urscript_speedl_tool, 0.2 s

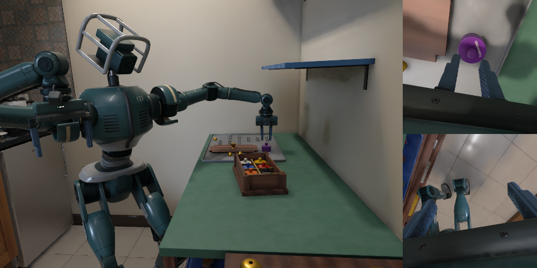R -361 173 691, 0 100 0, -80 0 -61, 110. L 334 364 1454, 0 100 0, 99 0 -14, 31. Base. Camera 443, -1 22 98, 100 5 0

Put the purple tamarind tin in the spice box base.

speedl(in_tool([0.000, 0.000, 0.000, 0.00, 0.00, 0.00]), a=5) # right
rq_move(0) # right
speedl(in_tool([0.028, -0.001, 0.002, 0.00, 0.00, -0.05]), a=5) # left
rq_move(184) # left
set_base([0.000, 0.000, 0.00])
